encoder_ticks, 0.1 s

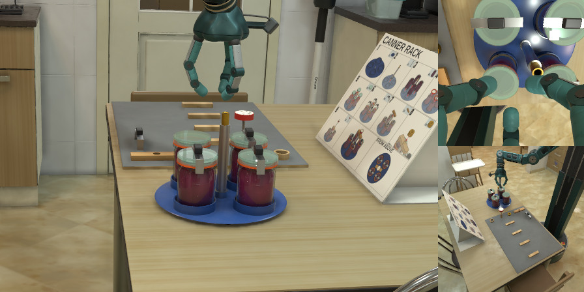R joints 58 38 55 39 -101 81, 393 -376 206, -1 0 -100, -70 -71 0, 36, tips 0 -26 152, 23 13 153, -23 13 152. Torso joints 825. Base. Camera -93 -1592 509, 36 88 -30, 93 -36 5
2713,2478,2672,2495,900,2971,36,0,-26,152,23,13,153,-23,13,152,825,0,0,2048

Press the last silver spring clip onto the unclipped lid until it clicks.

2704,2420,2769,2502,900,3035,36,0,-26,152,22,13,153,-23,13,152,825,0,0,2048
